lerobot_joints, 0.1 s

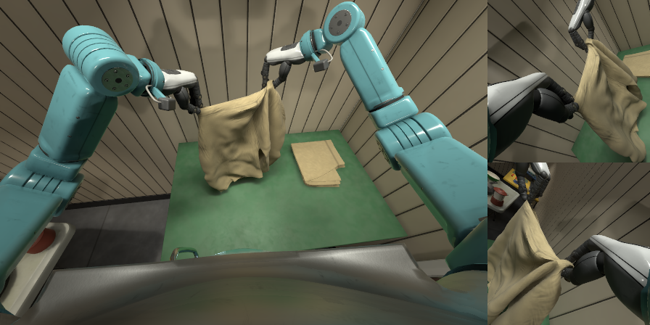R joints 66 25 -36 77 75 -76 -24, 577 -117 512, 11 19 -97, 52 83 22, 0, tips 20 42 123, 22 58 128, 3 48 125. L joints 55 29 -37 120 44 -91 30, 477 103 512, 18 -9 -98, -86 46 -20, 0, tips 24 -46 120, 22 -57 128, 5 -37 120. Torso joints 545. Base. Head -4 54. Camera 89 -5 792, 58 -4 -81, -7 -100 0
{"right_j1.pos": 65.8, "right_j2.pos": 25.1, "right_j3.pos": -36.5, "right_j4.pos": 77.1, "right_j5.pos": 74.8, "right_j6.pos": -76.1, "right_j7.pos": -23.9, "right_grip.pos": 0, "right_thumb_x.pos": 20.1, "right_thumb_y.pos": 41.8, "right_thumb_z.pos": 123.0, "right_index_x.pos": 22.4, "right_index_y.pos": 58.2, "right_index_z.pos": 127.7, "right_middle_x.pos": 3.4, "right_middle_y.pos": 48.5, "right_middle_z.pos": 124.5, "left_j1.pos": 54.8, "left_j2.pos": 29.4, "left_j3.pos": -37.5, "left_j4.pos": 119.9, "left_j5.pos": 43.7, "left_j6.pos": -90.8, "left_j7.pos": 29.7, "left_grip.pos": 0, "left_thumb_x.pos": 23.5, "left_thumb_y.pos": -45.8, "left_thumb_z.pos": 120.4, "left_index_x.pos": 22.2, "left_index_y.pos": -57.2, "left_index_z.pos": 127.5, "left_middle_x.pos": 4.9, "left_middle_y.pos": -36.9, "left_middle_z.pos": 119.9, "t1.pos": 544.8, "forward.pos": 0.0, "left.pos": 0.0, "turn_left.pos": 0.0, "pan.pos": -3.8, "tilt.pos": 54.5}

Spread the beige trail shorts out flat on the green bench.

{"right_j1.pos": 68.1, "right_j2.pos": 22.6, "right_j3.pos": -36.9, "right_j4.pos": 70.6, "right_j5.pos": 74.9, "right_j6.pos": -75.5, "right_j7.pos": -27.9, "right_grip.pos": 0, "right_thumb_x.pos": 19.2, "right_thumb_y.pos": 68.8, "right_thumb_z.pos": 108.6, "right_index_x.pos": 18.1, "right_index_y.pos": 26.2, "right_index_z.pos": 112.6, "right_middle_x.pos": 4.7, "right_middle_y.pos": 38.7, "right_middle_z.pos": 118.8, "left_j1.pos": 55.4, "left_j2.pos": 26.8, "left_j3.pos": -39.9, "left_j4.pos": 122.9, "left_j5.pos": 38.6, "left_j6.pos": -96.4, "left_j7.pos": 37.1, "left_grip.pos": 0, "left_thumb_x.pos": 18.8, "left_thumb_y.pos": -65.1, "left_thumb_z.pos": 110.0, "left_index_x.pos": 17.9, "left_index_y.pos": -25.2, "left_index_z.pos": 113.1, "left_middle_x.pos": 4.9, "left_middle_y.pos": -36.9, "left_middle_z.pos": 119.9, "t1.pos": 544.9, "forward.pos": -0.1, "left.pos": 0.2, "turn_left.pos": 0.0, "pan.pos": -3.8, "tilt.pos": 54.5}
